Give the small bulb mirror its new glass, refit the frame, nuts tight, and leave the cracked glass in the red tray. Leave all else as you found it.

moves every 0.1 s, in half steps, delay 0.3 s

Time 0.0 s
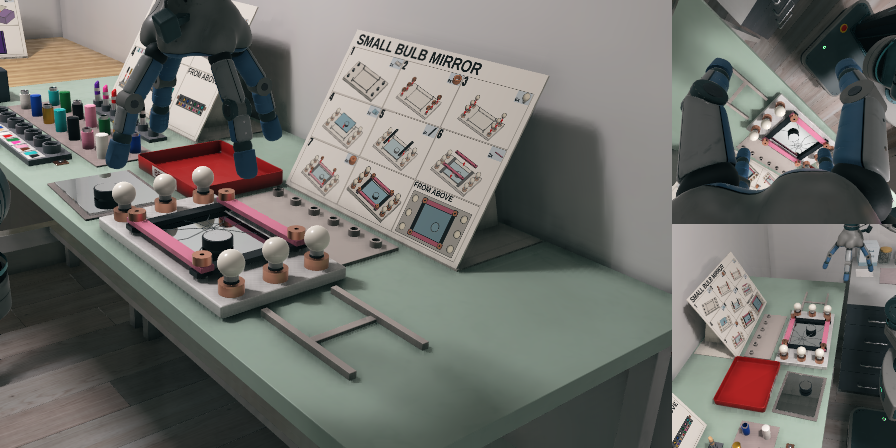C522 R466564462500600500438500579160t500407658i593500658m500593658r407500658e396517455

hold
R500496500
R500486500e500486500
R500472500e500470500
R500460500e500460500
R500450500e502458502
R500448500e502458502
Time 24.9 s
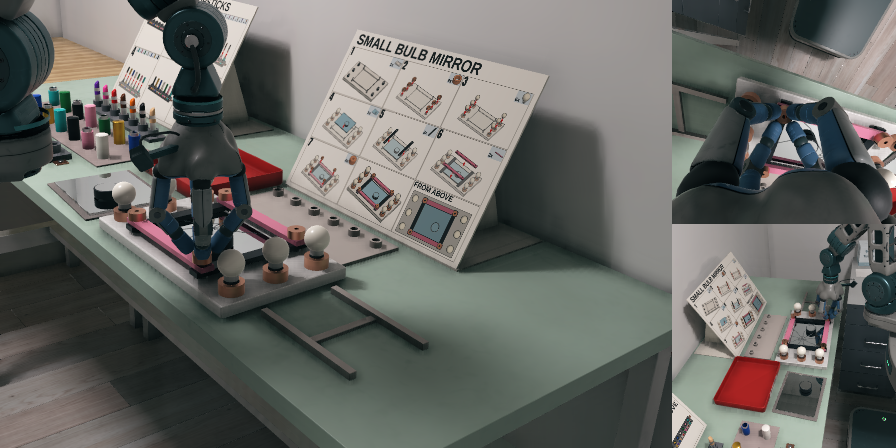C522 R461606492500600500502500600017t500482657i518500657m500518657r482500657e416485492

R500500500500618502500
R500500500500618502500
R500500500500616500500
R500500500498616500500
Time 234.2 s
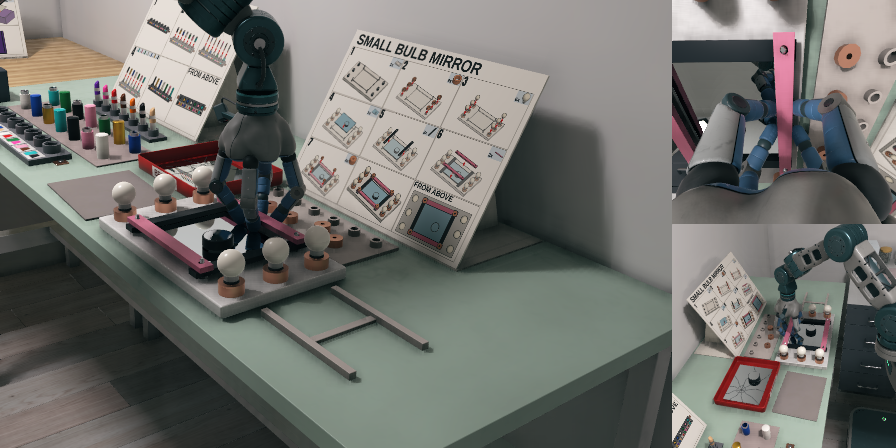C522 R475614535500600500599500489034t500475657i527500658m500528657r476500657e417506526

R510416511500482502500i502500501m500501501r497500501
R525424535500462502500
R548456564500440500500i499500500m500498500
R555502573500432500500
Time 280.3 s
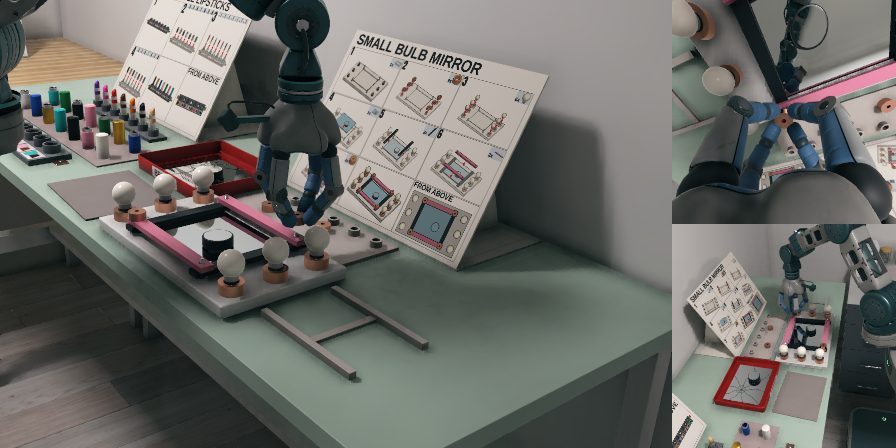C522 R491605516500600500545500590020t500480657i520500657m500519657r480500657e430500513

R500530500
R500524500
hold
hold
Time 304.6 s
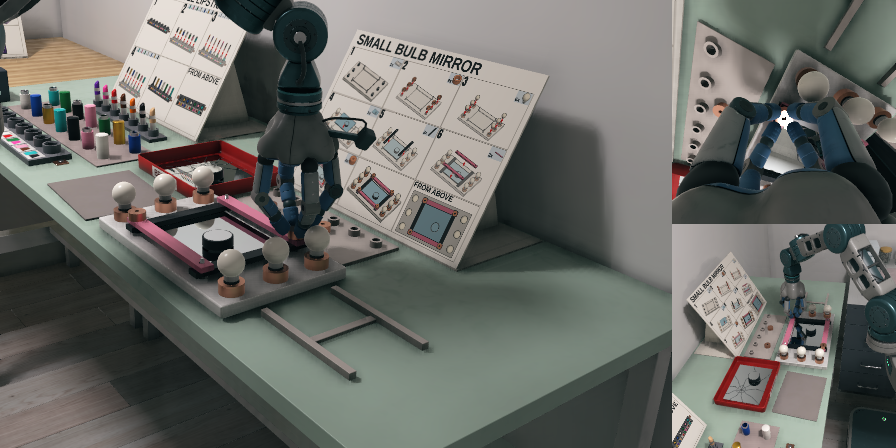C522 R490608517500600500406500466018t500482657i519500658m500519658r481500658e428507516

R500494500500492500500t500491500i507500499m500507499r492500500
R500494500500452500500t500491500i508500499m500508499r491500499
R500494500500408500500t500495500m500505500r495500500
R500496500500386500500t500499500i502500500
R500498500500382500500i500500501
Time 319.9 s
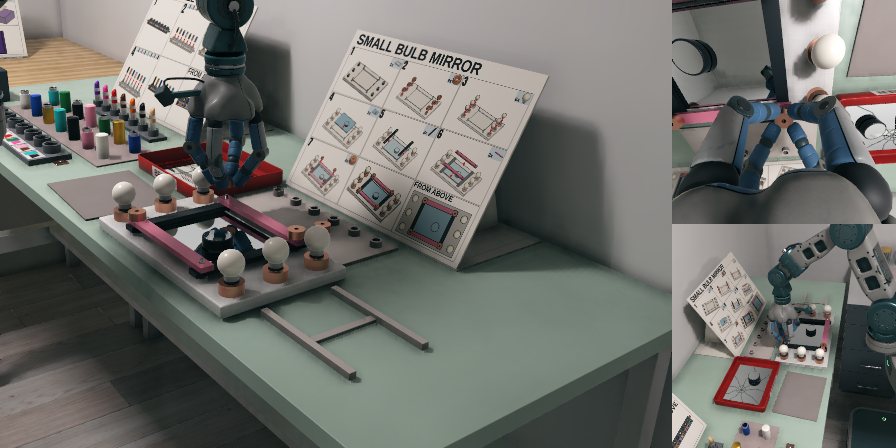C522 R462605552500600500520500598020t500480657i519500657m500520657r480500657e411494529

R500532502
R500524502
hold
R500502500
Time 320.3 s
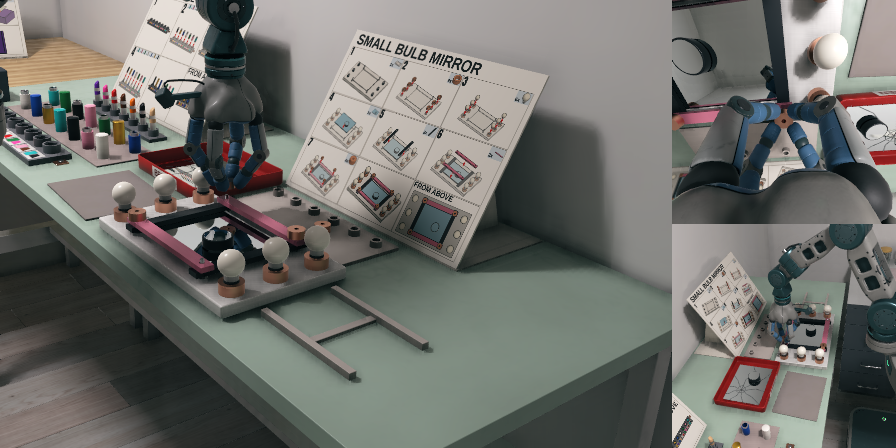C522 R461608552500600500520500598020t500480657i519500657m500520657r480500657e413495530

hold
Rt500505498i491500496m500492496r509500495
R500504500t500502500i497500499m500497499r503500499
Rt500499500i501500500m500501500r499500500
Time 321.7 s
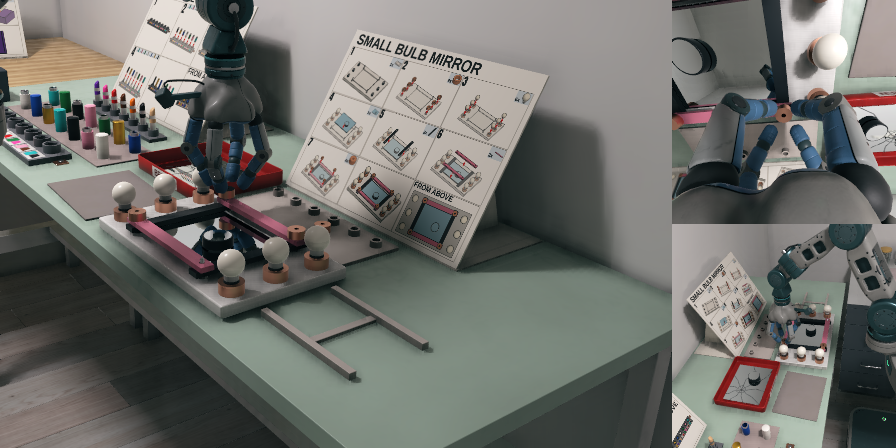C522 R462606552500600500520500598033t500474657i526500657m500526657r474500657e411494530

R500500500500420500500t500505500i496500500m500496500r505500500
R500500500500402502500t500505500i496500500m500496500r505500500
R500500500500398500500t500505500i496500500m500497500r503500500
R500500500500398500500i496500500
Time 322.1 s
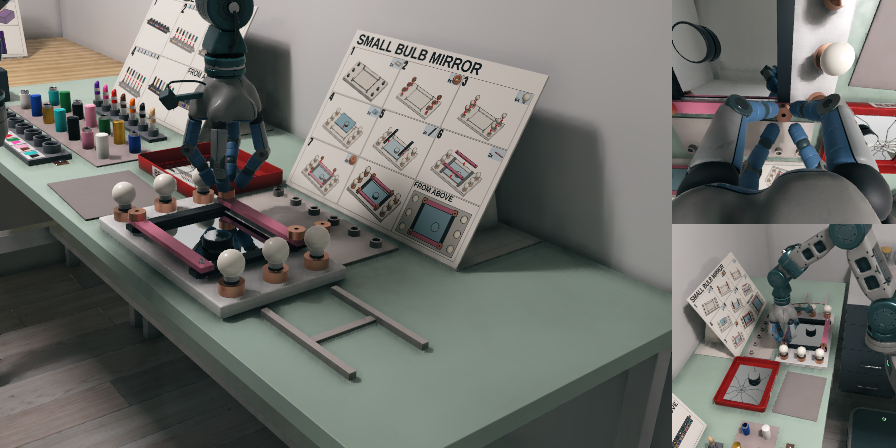C522 R462606552500600500490500600022t500479657i523500657m500520657r480500657e411494529

R500500500500398500500t500501500i499500500m500499500e502498498
R500500500500398500500t500501500i499500500m500499500r502500500
R500500500500398500500i498500500r501500500
R500500498500400500500r499500500
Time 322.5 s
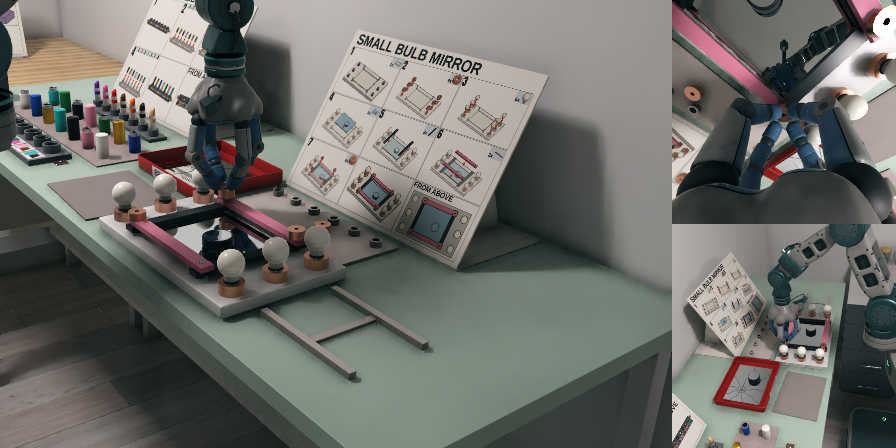C522 R462606552500600500424500565015t500483657i519500657m500518657r483500657e413493528

R500500498500406500500r499500500
R500502500500440500500t500499500
R500506500
R500512500
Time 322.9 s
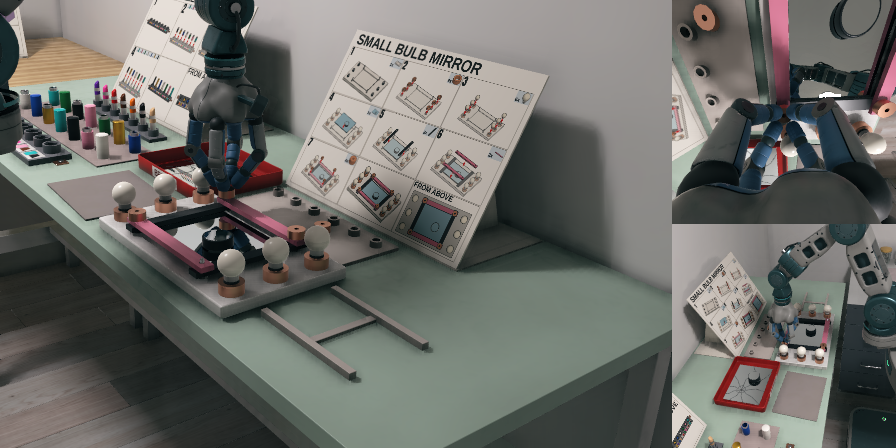C522 R461606552500600500400500497014t500484657i517500657m500517657r483500657e414492526

R500514500500508500500
R500510500500548500500
R500508500500594500500
R500508500500616500500
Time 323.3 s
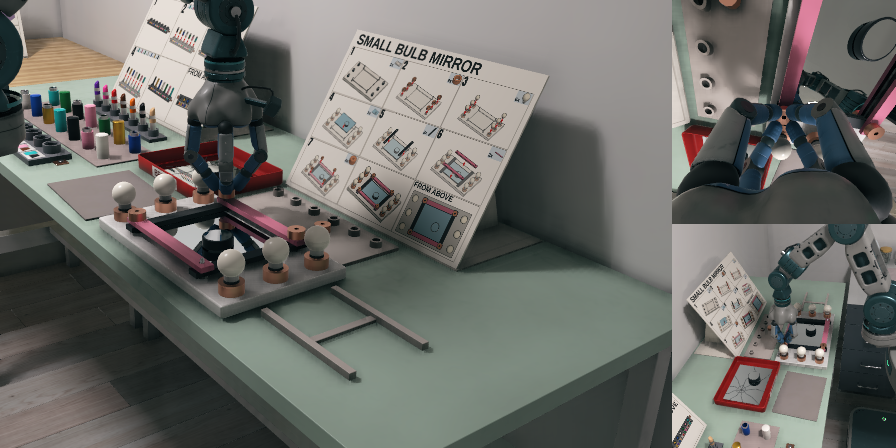C522 R462607552500600500401500490015t500483657i517500657m500517657r483500657e415493527

R500508500500620500500
R500508500500620500500i500500501m500500501e492510513
R500508500500620500500e492510513
R500508500500620500500t500500501e495510511
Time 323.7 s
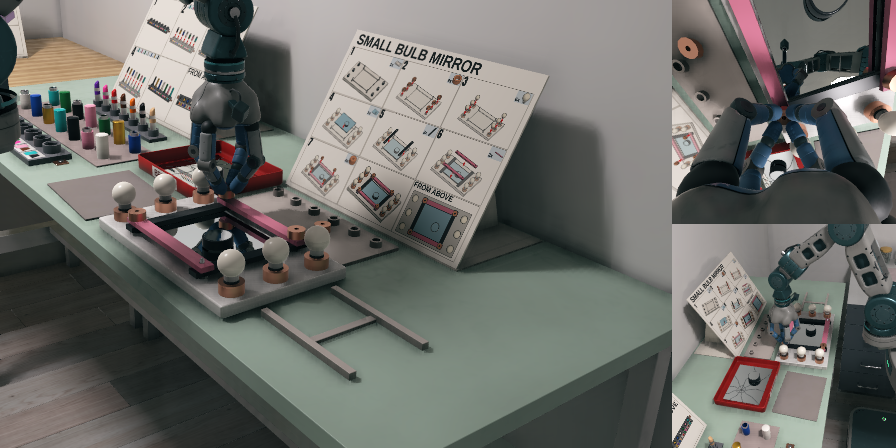C522 R462607552501600500421501561015t500483657i517500657m500517657r483500657e414493528

R500508500500620502500
R500508500500620502500r500500501
R500508500500618500500
R500508500500618500500
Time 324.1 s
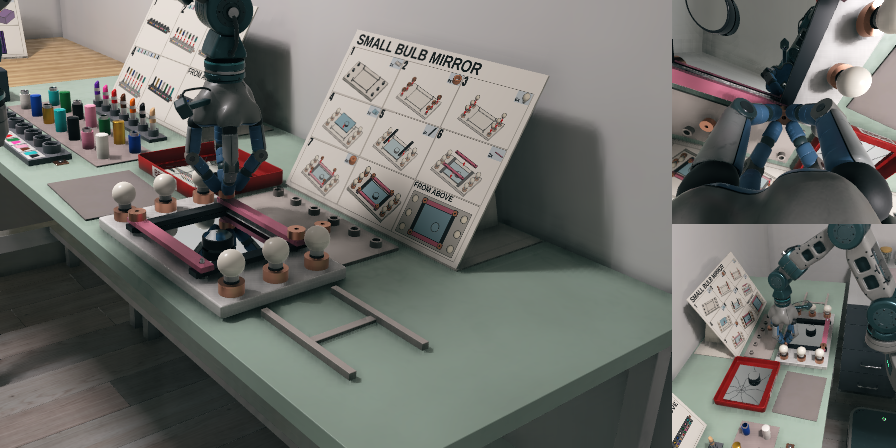C522 R462607552500600500496500600014t500483658i517500658m500517658r483500657e412494530

R500508500500620500500
R500508500500620502500
R500508500500620502500
R500508500500620500500i501500500
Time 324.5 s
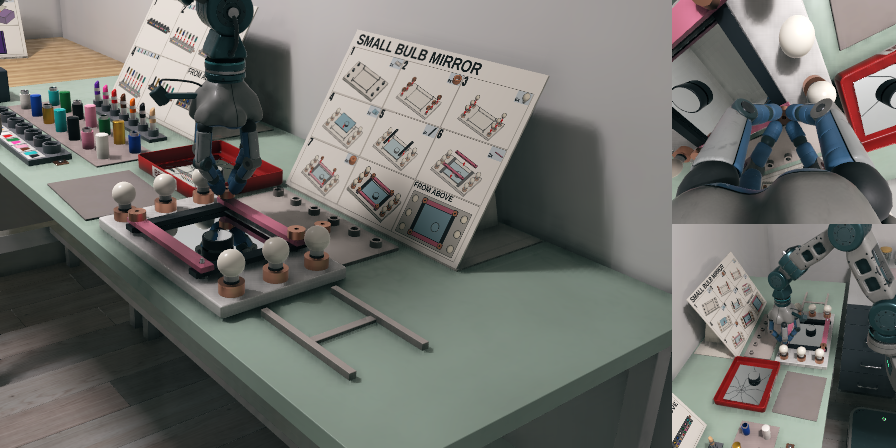C522 R462607552500600500574500567014t500483658i517500658m500517658r483500658e411495530

R500508500500620500500t500500499
R500508500500620500500
R500508500500620500500
R500508500500620500500r500500499e493510505
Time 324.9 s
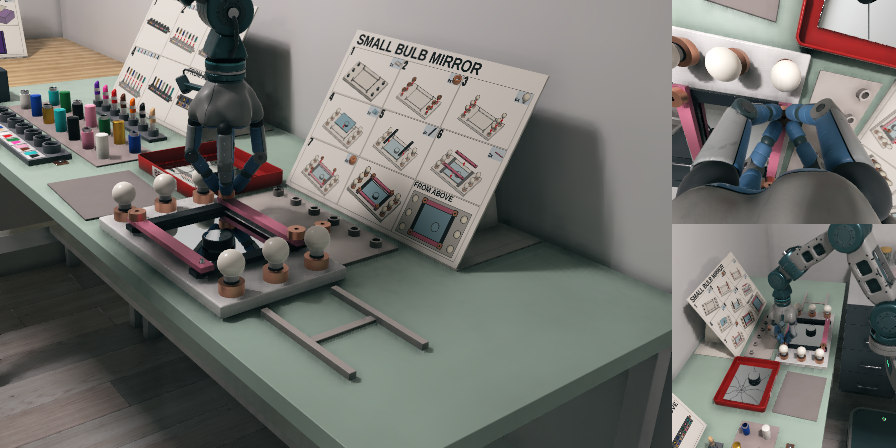C522 R462607552500600500599500486014t500483658i517500658m500517658r483500658e410496531

R500508500500620500500t500501500m500500499e493512505
R500508500500620500500e495510505
R500508500500620500500
R500508500500618500500
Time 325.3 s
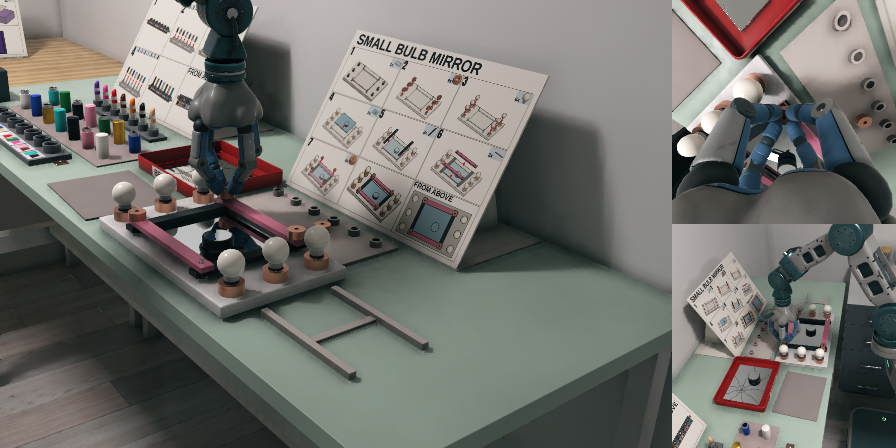C522 R462607552500600500552500415015t500483657i517500657m500517658r483500657e409498532

R500508500500618500500
R500508500500620500500m500500501
R500508500500612500500r500500501
R500508500500572500500t500500501
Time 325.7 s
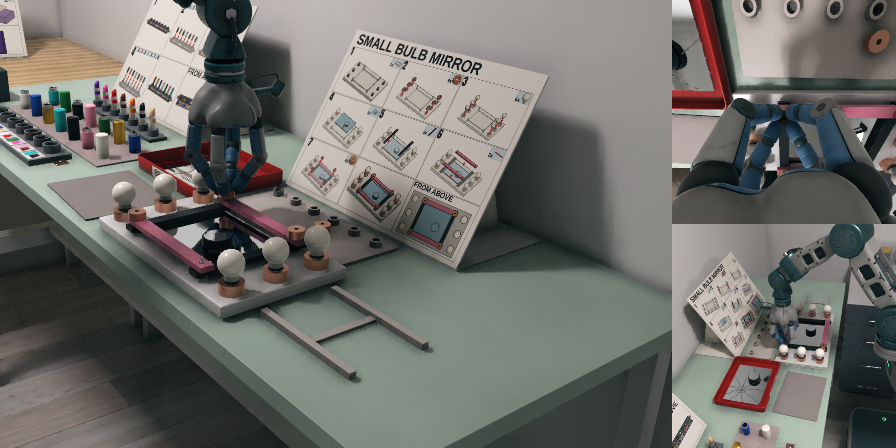C522 R462607552500600500469500405014t500484657i517500657m500517657r483500657e408498532

hold
R500508500500506500500m500499500
hold
R500508500
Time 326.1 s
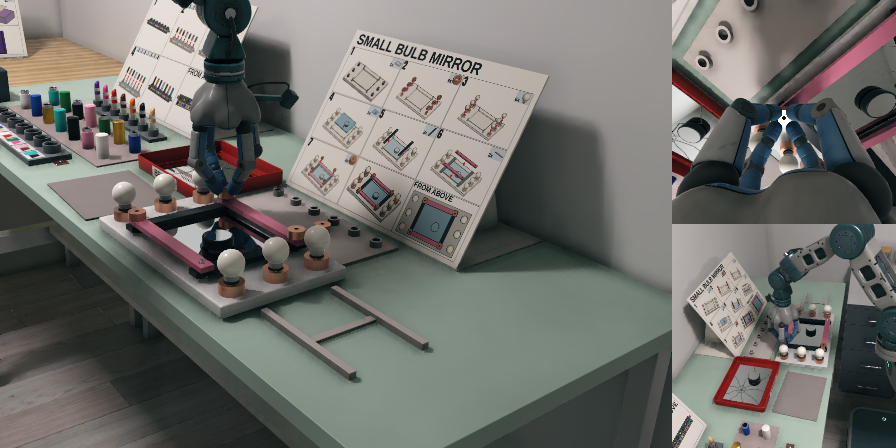C522 R462607552501600500425501434015t500484658i517500657m500517658r483500658e407499532

R500506500
R500500500
R500494500500492500500
R500494500500452500500
R500496500500410500500t500500499
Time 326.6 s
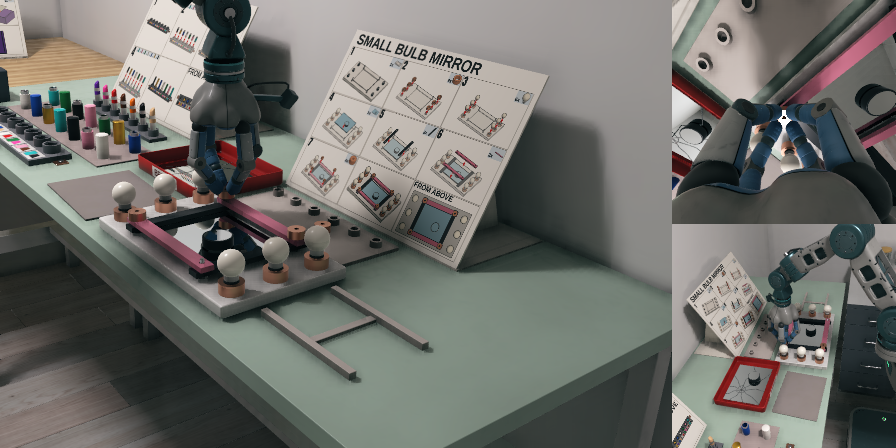C522 R462607552501600500425501434015t500484658i517500657m500517658r483500658e407498532

R502498500500388500500i499500500
R500500500500382500500
R500500498500382500500e500500498
R500500500500382500500
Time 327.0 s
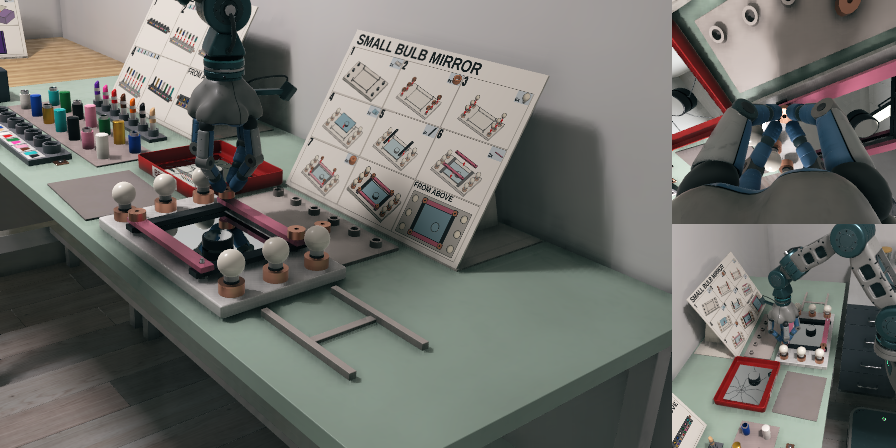C522 R462606552501600501471501404014t500484657i517500658m500516658r483500658e407497532

R500500500500382500500
R500500500498382500500
R500500500500382500500
R500500500500384500500
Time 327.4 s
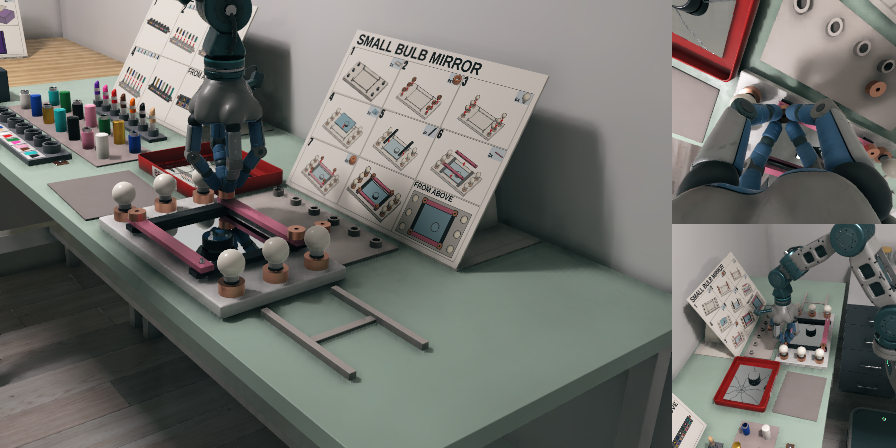C522 R461606552500600501555501417014t500484657i516500658m500516658r483500658e408497531

R502500500500384500500
R500500500500382500500
R500500500500382500500
R500500500500382500500
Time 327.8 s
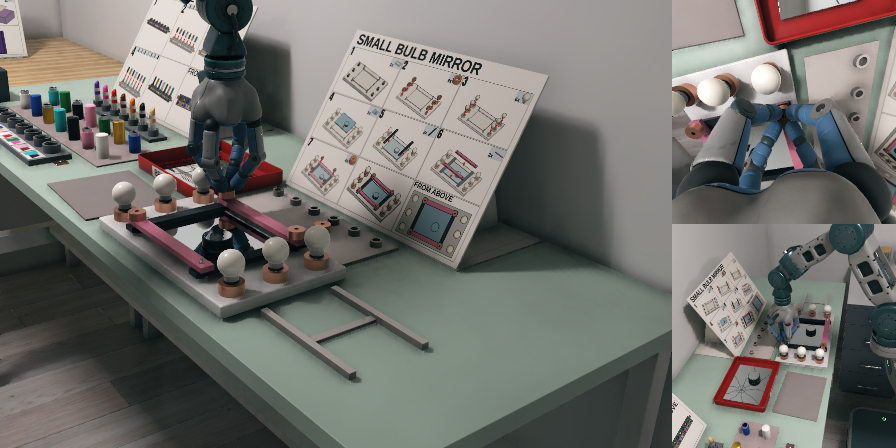C522 R462606552500600500599500489014t500484657i516500658m500516658r483500658e409496531

R500500500498382500500e504500501
R500500500498384500500
R498500500500384500500
R500500498500382500500
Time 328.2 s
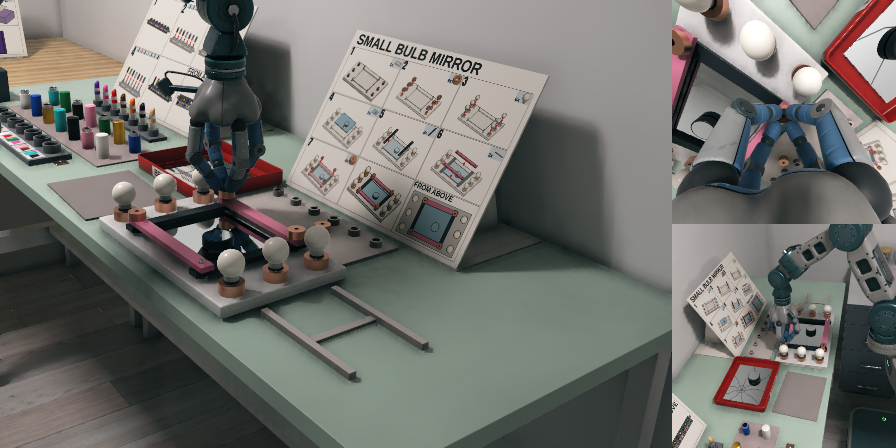C522 R462606552500600500572500570014t500484657i516500658m500516658r483500658e410495530

R502500498500382500500
R500500500500382500500
R500500500500384500500
R500500500500384500500e502498500
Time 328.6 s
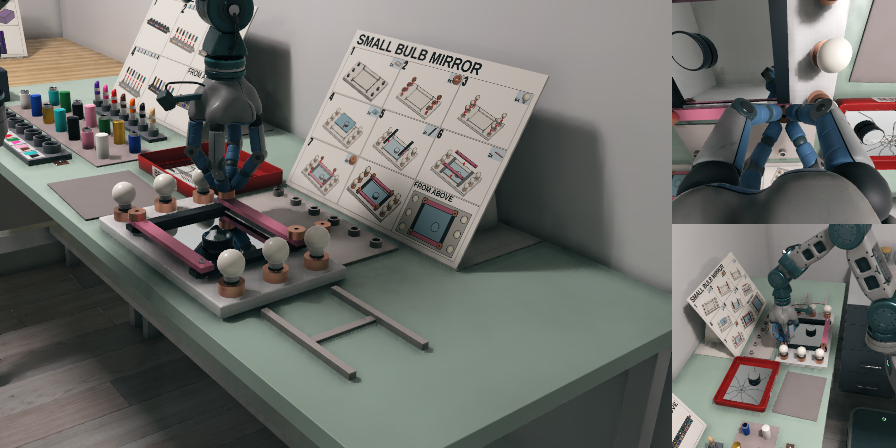C522 R462606552500600500493500600014t500484657i516500658m500516658r483500658e412494529

R500500500500382500500
R498500502500382500500
R500500500500382500500
R502502498500390500500
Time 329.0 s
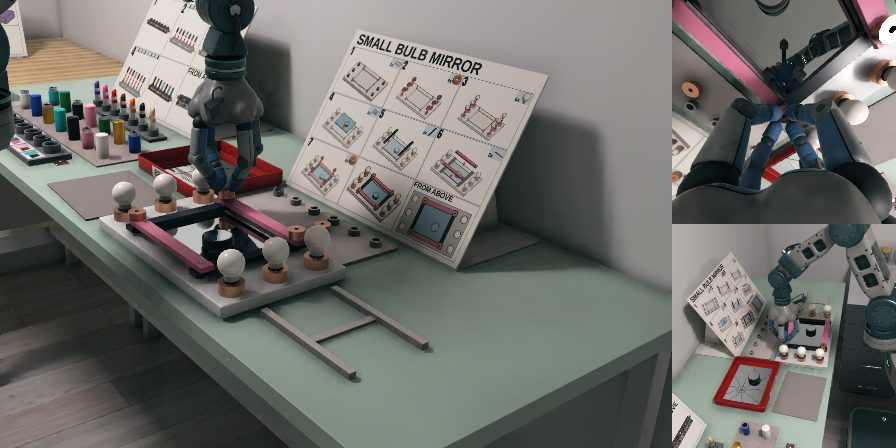C522 R462606552500600500419500558014t500484657i516500658m500516658r483500658e413493528

R500508500500432500500
R500512500500484500500
R500510500500544500500
R500508500500592500500m500501500
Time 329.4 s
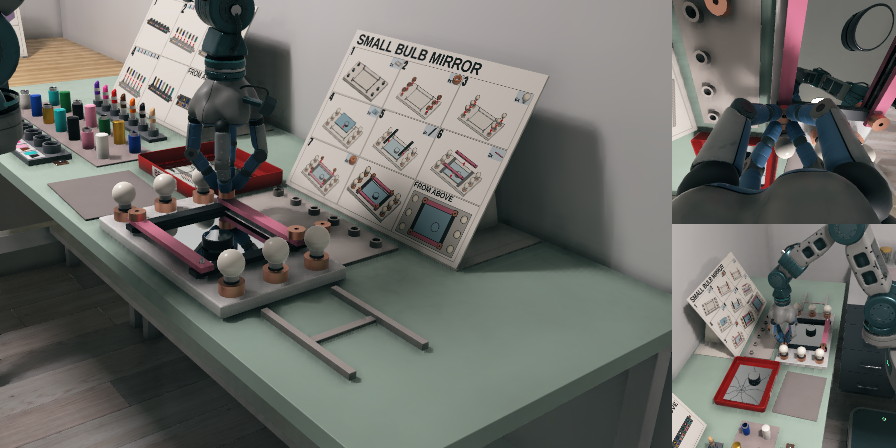C522 R462607552500600500401500490014t500484657i516500658m500516658r483500658e415492527

R500508500500616500500i501500500r500500499
R500508500500622500500
R500508500500622500500t500499501
R500508500500620500500e492510511
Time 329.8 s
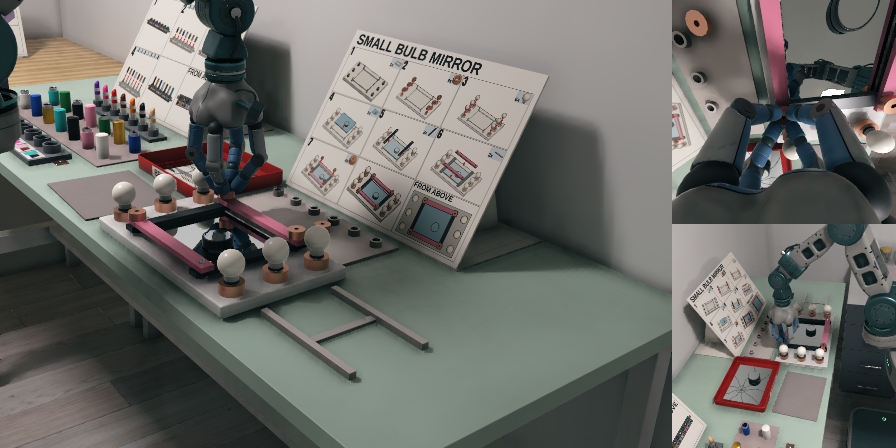C522 R462607552500600500409500542013t500484657i516500657m500516657r483500658e415493528

R500506500498620500500e492512513
R500506500498620500500i501500501m500501501
R500508500500620500500r501500501
R500508500500620500500
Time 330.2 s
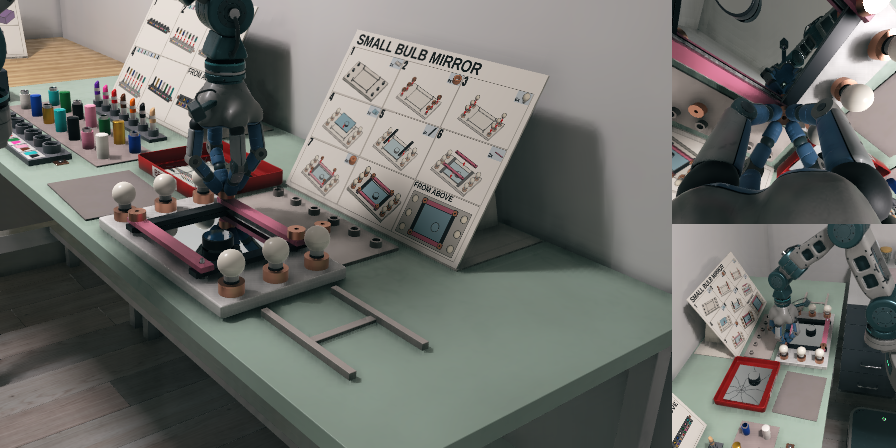C522 R462607552500600500474500597014t500483658i516500657m500516657r483500657e413494530

R500508500500620500500m500502502
R500508500500620500500
R500508500500620500500
R500508500500620502500
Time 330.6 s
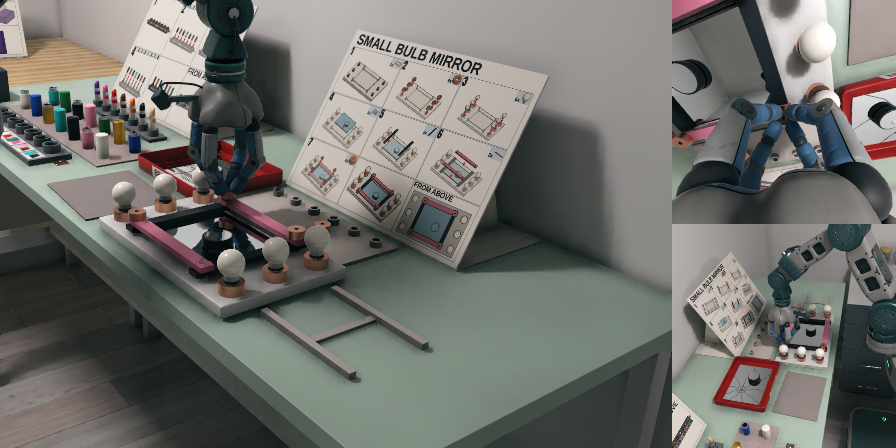C522 R462607552500600500557500582014t500483658i517500657m500516657r484500658e411495531

R500508500500620502500
R500508500500620500500m500503501
R500508500500622500500
R500508500500622500500e491510505
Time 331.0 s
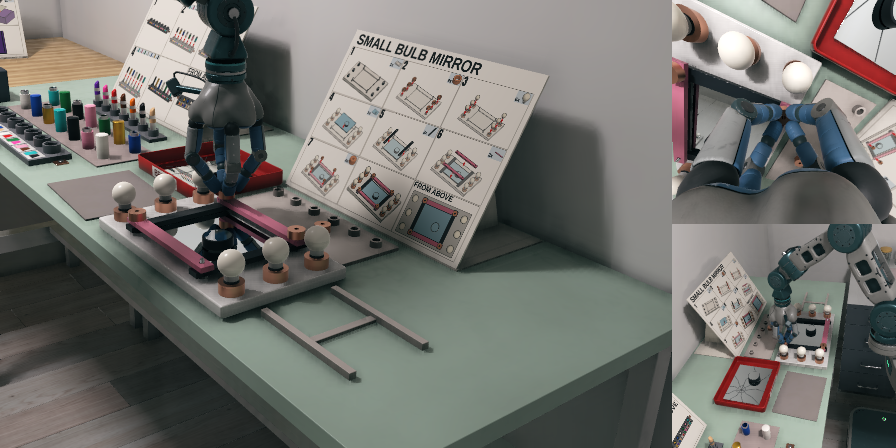C522 R462607552499600500600501508014t500483658i517500657m500516658r483500658e411496531

R500508500500620500500
R500508500500620500500
R500508500500620500500r500500499
R500508500500620500500
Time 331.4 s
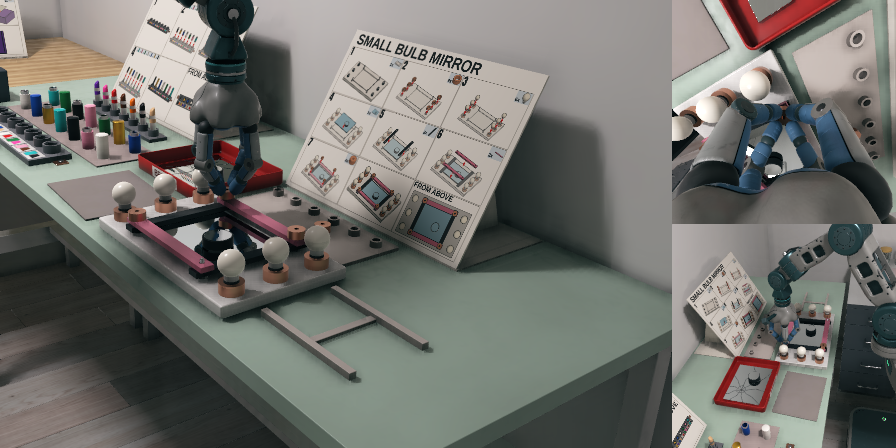C522 R462607552500600500570500429015t500483658i517500658m500517658r483500658e409498532

R500508500500620500500m500502500
R500506500500620500500m500501500
R500506500500620500500t500501500
R500506500500612500500
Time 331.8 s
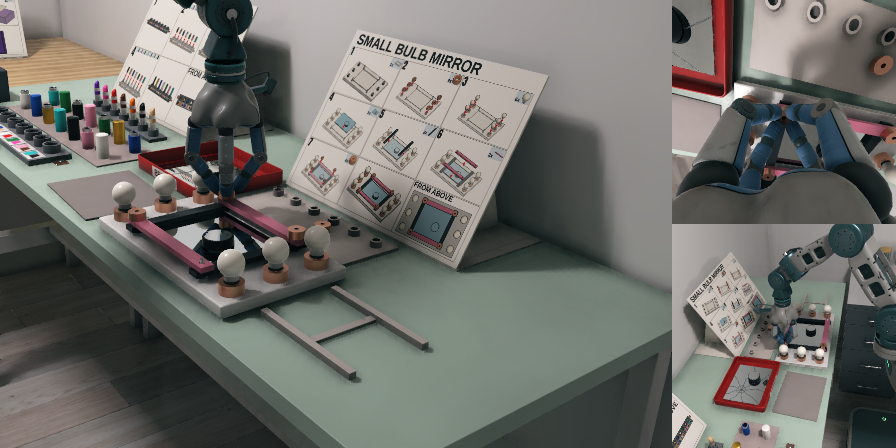C522 R462608552500600500490500400016t500483658i517500658m500518658r483500657e408498532

R500506500500572500500
R500506500500528500500t500500499
hold
Rm500499500
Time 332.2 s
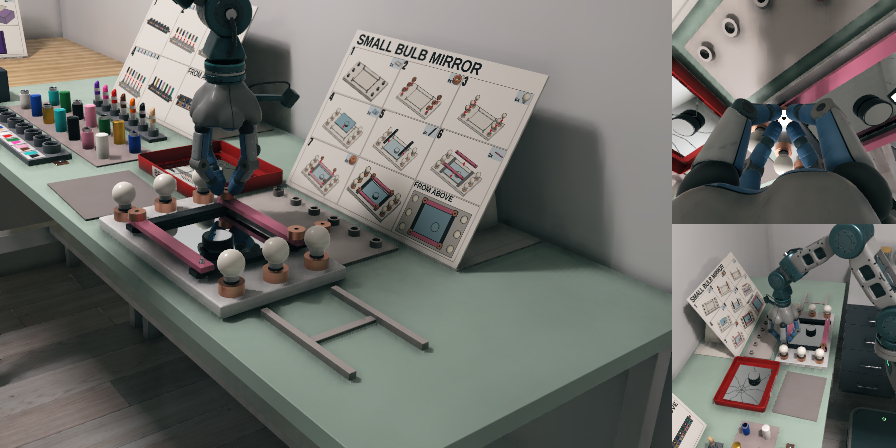C522 R462608552501600500426501432015t500484658i517500658m500518658r483500657e408499532

hold
R498498500
R498492500500494500500m500499500
R500492500500454500500t500500501r501500501
R500496500500410500500r500500501e500502500
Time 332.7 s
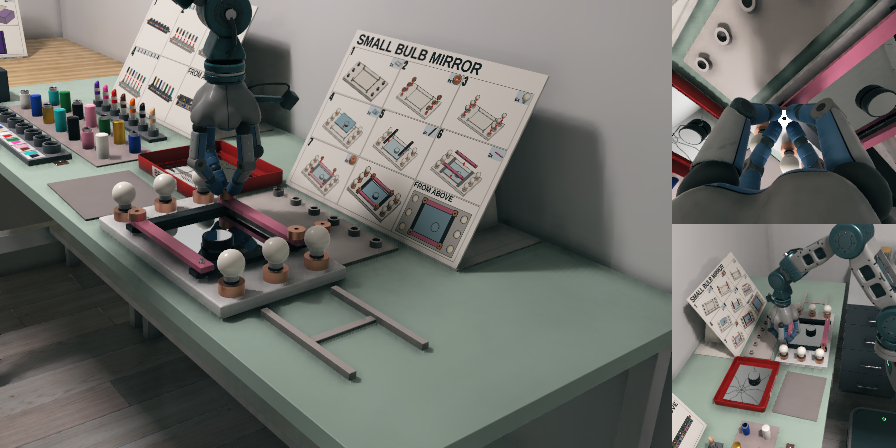C522 R462607552501600500425501434015t500483657i517500658m500518658r483500657e407498532

R502500500500388500500
R500500500500382500500
R500500500500382500500i499500500
R502500500500382500500
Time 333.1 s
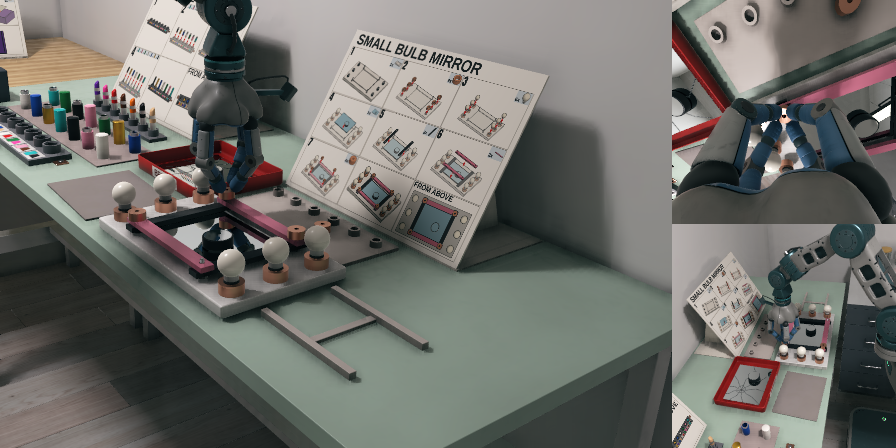C522 R462606552500600501471501404015t500483658i517500658m500517658r483500658e407498532

R500500500500382500500
R500500498500382500500
R500500498500382500500
R500500500500382500500
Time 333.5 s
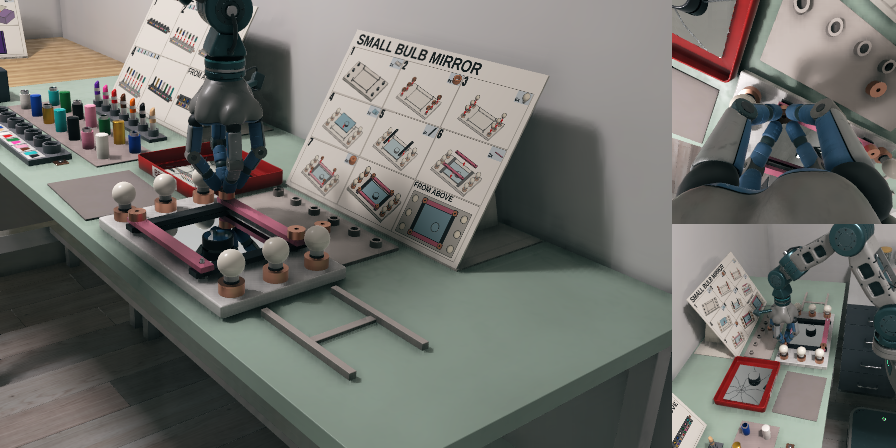C522 R462606552500600500555500417015t500483658i517500658m500517658r483500658e408497531

R500500500500384500500
R500500500500384500500e502500500
R500500500500382500500
R498500502500382500500
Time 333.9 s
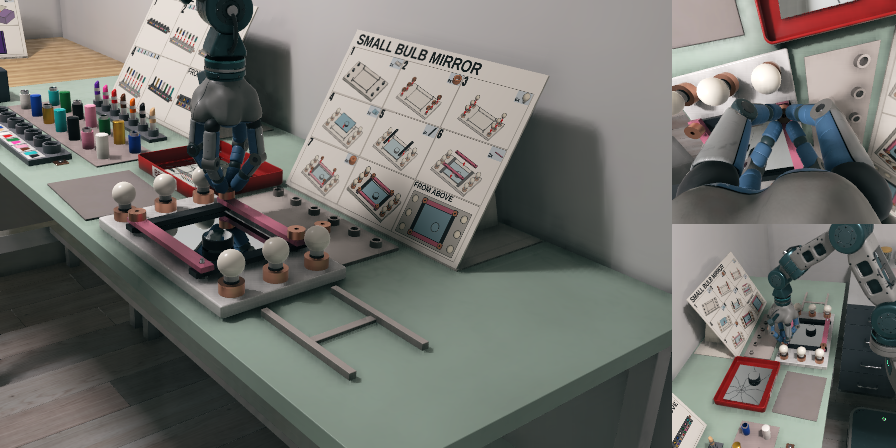C522 R461606552500600500599500489015t500483658i516500658m500517658r483500658e410496531

R502500500500382500500
R502500498498382500500
R500500500498384500500
R498500500500384500500
